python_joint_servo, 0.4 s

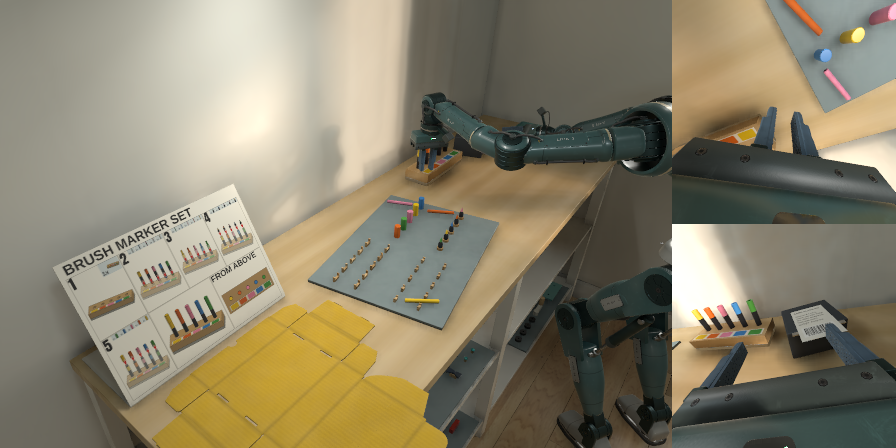R joints 80 -10 -115 47 -45 -16 -34, 654 209 108, 67 72 -18, 73 -68 0, 110. L joints 65 65 -47 56 70 -98 -15, 478 596 112, 3 1 -100, 1 100 1, 22. Torso joints 352. Base. Camera -836 1264 795, 82 -23 -53, -27 -96 0
right.servo_j([1.389, -0.167, -2.005, 0.815, -0.786, -0.284, -0.588])
right.gripper.move(0.110)
left.servo_j([1.126, 1.127, -0.822, 0.978, 1.219, -1.708, -0.265])
left.gripper.move(0.022)
torso.move(0.352)
base.move(0.000, 0.000, 0.000)

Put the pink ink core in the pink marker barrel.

right.servo_j([1.389, -0.167, -2.005, 0.815, -0.785, -0.284, -0.588])
left.servo_j([0.947, 1.272, -0.750, 1.134, 1.305, -1.532, 0.043])
